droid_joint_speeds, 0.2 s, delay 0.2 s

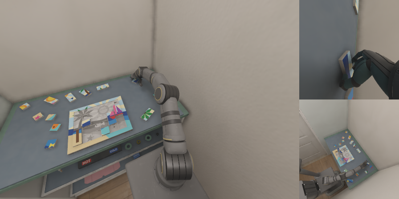R joints 23 58 28 55 -12 23 -64, 731 -85 11, 39 -40 -83, 72 69 0, 24, tips 13 14 91, 13 66 92, 5 36 62. Torso joints 473. Base. Camera 12 126 583, 61 -28 -74, -41 -91 0

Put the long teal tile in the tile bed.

[-0.01, -0.03, 0.00, -0.02, 0.00, 0.05, 0.01, 0.89, 0.000, 0.013, -0.001, 0.000, -0.015, -0.005, 0.000, 0.000, -0.005, 0.000, 0.000, 0.000, 0.00]
